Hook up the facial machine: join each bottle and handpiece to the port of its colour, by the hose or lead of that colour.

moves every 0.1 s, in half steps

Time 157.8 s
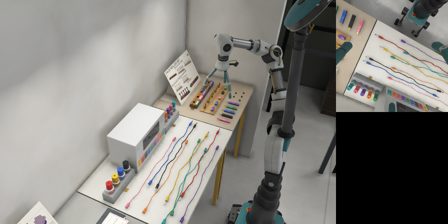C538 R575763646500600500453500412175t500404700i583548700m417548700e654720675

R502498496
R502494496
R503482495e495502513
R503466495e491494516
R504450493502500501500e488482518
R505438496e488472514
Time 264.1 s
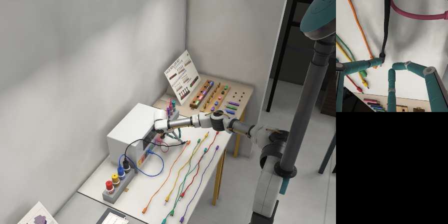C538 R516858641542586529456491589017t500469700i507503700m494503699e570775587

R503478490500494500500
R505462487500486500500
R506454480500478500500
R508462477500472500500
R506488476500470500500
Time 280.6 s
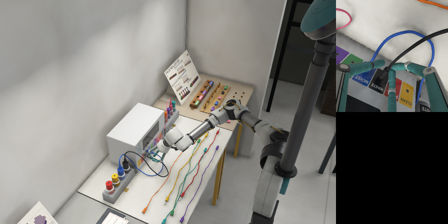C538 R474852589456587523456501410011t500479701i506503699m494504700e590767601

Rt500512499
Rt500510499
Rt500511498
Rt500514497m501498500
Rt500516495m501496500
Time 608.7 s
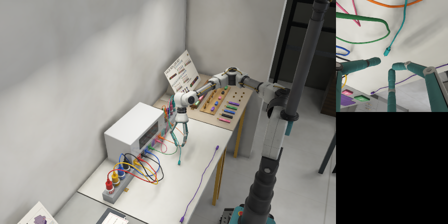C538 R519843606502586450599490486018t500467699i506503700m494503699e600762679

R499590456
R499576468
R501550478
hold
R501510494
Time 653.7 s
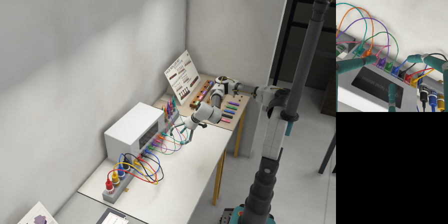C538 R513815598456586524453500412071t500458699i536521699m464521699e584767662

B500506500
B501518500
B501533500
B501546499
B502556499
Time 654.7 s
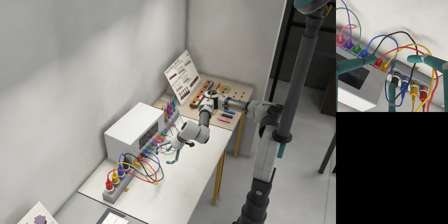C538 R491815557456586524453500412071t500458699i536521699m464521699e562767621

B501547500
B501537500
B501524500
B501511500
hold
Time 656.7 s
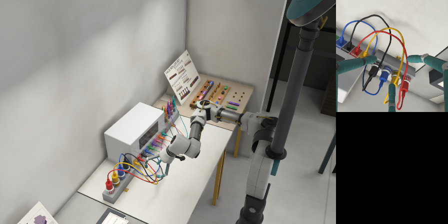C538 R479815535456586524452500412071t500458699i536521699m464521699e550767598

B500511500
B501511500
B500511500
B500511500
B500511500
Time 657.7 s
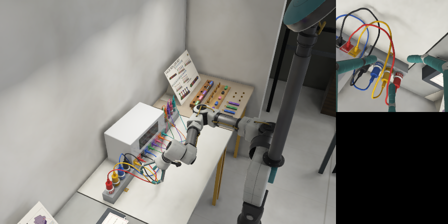C538 R474815525456586524452500412071t500458699i536521699m464521699e545767589

B501508500
B500508500
B500507500
B500506500
B500505500
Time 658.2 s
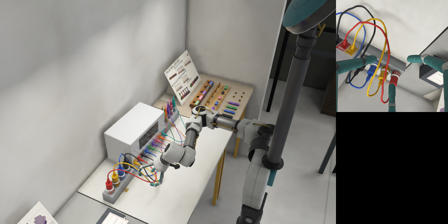C538 R472815521456586524452500412071t500458699i536521699m464521699e543767585

B500504500
B500503500
hold
B500501500
hold
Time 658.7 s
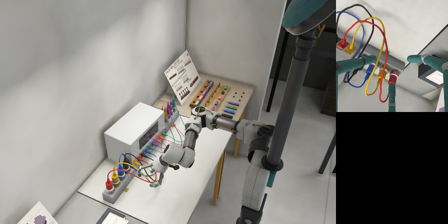C538 R471815520456586524452500412071t500458699i536521699m464521699e543767584

hold
hold
hold
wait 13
R495488502496508498500t500502500i499499500m501499500e497478501
R487474507493516496500t500507500i494496500m506497500e495454502
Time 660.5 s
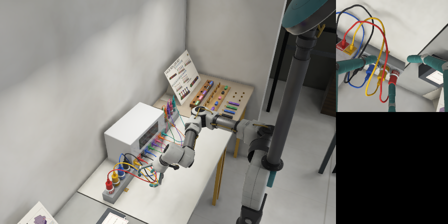C538 R471815521457587524451499413069t500459699i536521699m464521699e542766584

R477460513489524494500t500512500i490494500m510494500e494432503
R472450519485532494500t500512500i490494500m510494500e493422501
R467442523481538492500t500512500i490494500m510494500e493436496
R463436526480542491500t500512500i490494500m510494500e491434491
R460438528480542491500t500503499i496498499m504498499e491434491
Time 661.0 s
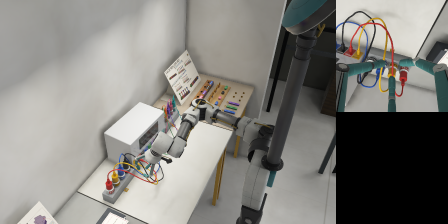C538 R465805525467591523432494427031t500480699i519511699m480511699e541753583

R457440529480544491500t500513496i483490495m517490495
R456448531480544491500t500502500i497498500m503498500
R452454533480544491500t500506499i492496498m508496498
R450462534480544491500t500516495i481489492m519489492
R448472538480544491500t500497501i504502502m496502502
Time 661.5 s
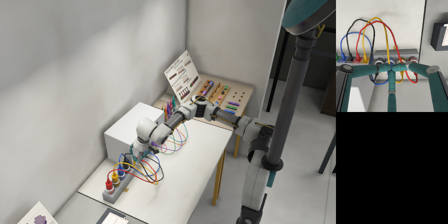C538 R456796532479596518413490452000t500493695i504502694m495502694e538745580

R447480540480544491500
R443488542480544491500i511507504e480492469
R439496546480544491500t500497501e481494467
R436502547480542491500
R437510550481544492500
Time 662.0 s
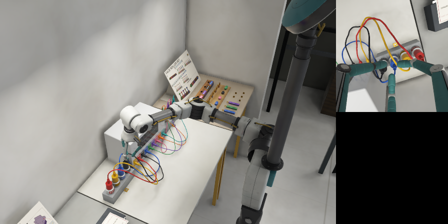C538 R445795540490599508402492481024t500481699i516509699m484509699e534743573

R438516548481542492500
R437526550485536494500
R436532552488526496500
R441542550
R449542543
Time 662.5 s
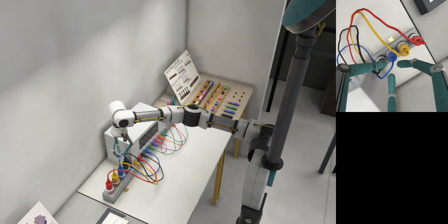C538 R433801550495600500400495502024t500481699i516509699m484509699e528744559

R467532528
hold
hold
hold
hold
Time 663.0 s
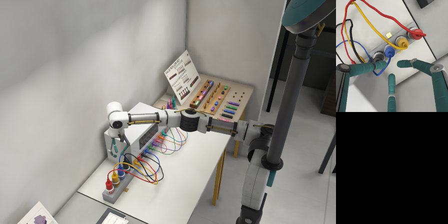C538 R429805553495600501400495502024t500481699i516509699m484509699e525744551

hold
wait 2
R506498497
R509498496
hold
R507498495
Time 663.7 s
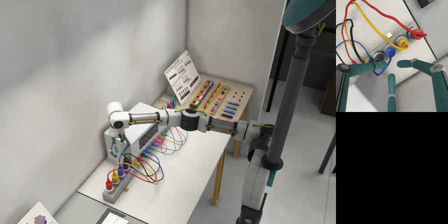C538 R429805553495600501400495502024t500481699i516509699m484509699e525745552

hold
hold
hold
hold
R502520496
R499542497
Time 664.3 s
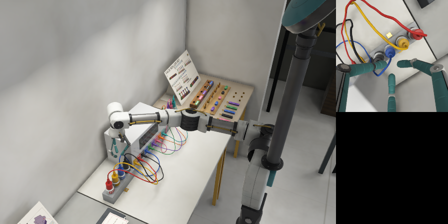C538 R429806553495600501400495502024t500481699i516509699m484509699e525745553

R498562499500498500500
R498570499
R503572499
R505570498502498501500
R509564496
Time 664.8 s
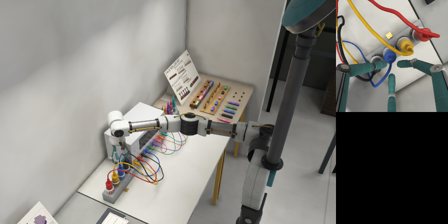C538 R429820553495600501400495501024t500481699i516509699m484509699e525752553

R510552494
R507534495
hold
hold
hold
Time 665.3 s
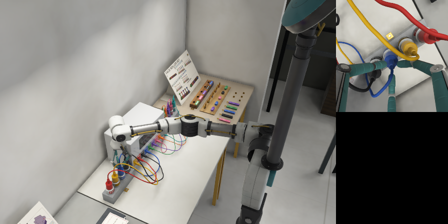C538 R429826553495600501400495501024t500481699i516509699m484509699e526757555

R505498496
hold
hold
hold
Rt500510500i491495500m510495500
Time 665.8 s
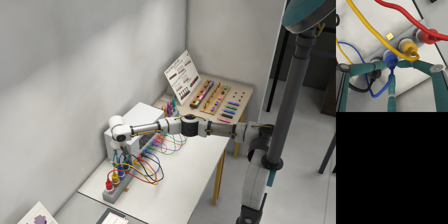C538 R430826553495600501400495501024t500482699i516509699m484509700e526757555

hold
Ri491495500
Rm503498500
Rt500501500i496498500m504497499
Rt500502500i495497499m507496498
Rt500503500i493495499m508495498
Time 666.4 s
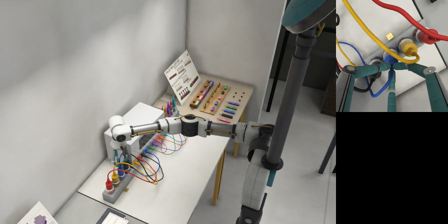C538 R429826553495600501400495501004t500490700i507504700m493504700e526757555

Rt500504500i492495498m510494497
Rt500505499i491494497m511494496
Rt500506498i490494495m512494494
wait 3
R504504497t500501499i498500499m502500499
R504510497i497499498m503500498
R504516497t500502498i496499498m505499498
R502520496i495497497m506497497
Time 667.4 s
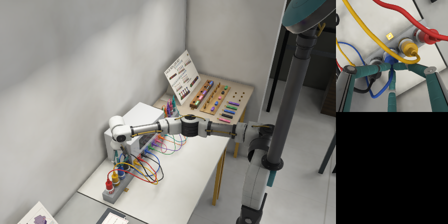C538 R430827553495600501400495501005t500491699i507505699m493505699e526758555

R502520496i494496498m508496498
R502524496t500503500i492495499m509495498
R504526497
R504528497
Rt500502500i498499500m502499500
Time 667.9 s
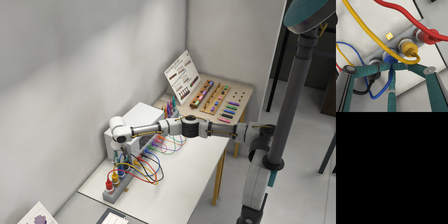C538 R429827553494600501400494501004t500490699i506504699m493504699e526758554

Rt500503501i498499501m503498501
Rt500504501i497498501m505497500
Ri496497501m506496500
Rt500504499i495496500m507495499
Rt500504498i495494500m508493498
R503528499
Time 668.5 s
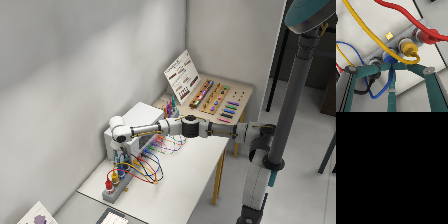C538 R429827553493600502400493501004t500491700i506504700m493504700e526758554

R504514497
R504502497
R504500497
Rt500502499i499499498m503499498
Rt500503498i498499496m504499496
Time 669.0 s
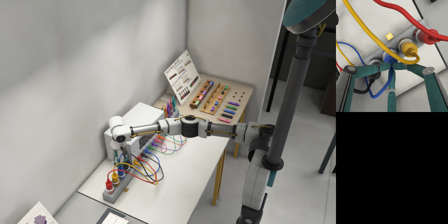C538 R429827553494600501400494501005t500490700i507504700m493504700e526758554

Rt500504497i498499495m505498495
Rt500505497i496498495m506497495
R504498497t500505498i494496497m508495497
Rt500505500i492495500m509493499
hold
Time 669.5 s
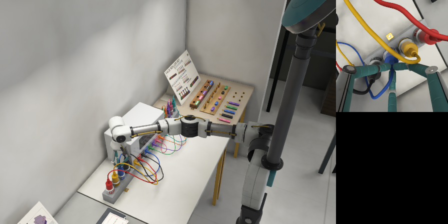C538 R429827553495600501400495501004t500491699i507504699m494504699e526758555

hold
R503500499t500501500i498499500m501499500
Rt500502499i497499500m502498499
Rt500503498i495498499m503497498
Rt500504498i494497499m505496498
R504500497t500505498i493496498m506495497
Rt500506498i492495497m508495497
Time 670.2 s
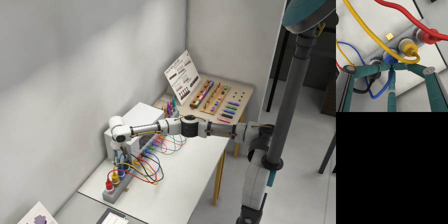C538 R429827553495600501400495501004t500490699i506504700m493504700e526758555

hold
Rt500485500i513508500m486508500
Rt500487499i513508499m489507498
Rt500486499i514508499m489507497
Rt500498500i504502500m493504500
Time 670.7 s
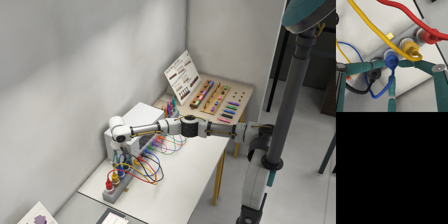C538 R429827553495600501400495501033t500475698i520511699m482511697e526758555

Rt500503501i498499501m497501502
Ri496497501m500500502
hold
Rt500501500i498499500
hold
Rm501500500
hold
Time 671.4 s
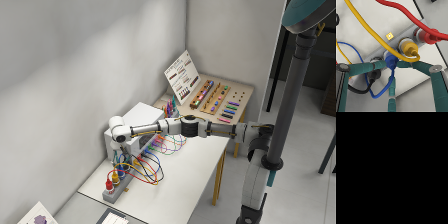C538 R429827553495600501400495501027t500480699i515509700m481511699e526758555

hold
R502484496
R499468497
R499448497
R499434497e492454477
R502418496
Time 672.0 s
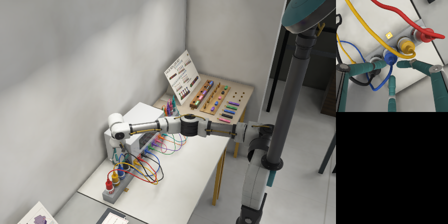C538 R429821553495600501400495501027t500480699i515509700m481511699e525754553

R503406499
R504402497
R506408497
R506434494
R506462497
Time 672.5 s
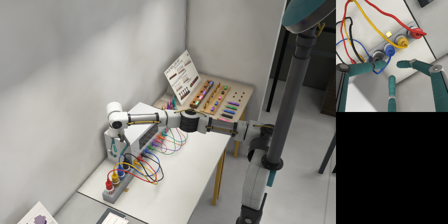C538 R428804554495600501400495501027t500480699i515509700m481511699e525744549

hold
hold
hold
hold
hold
R506498497
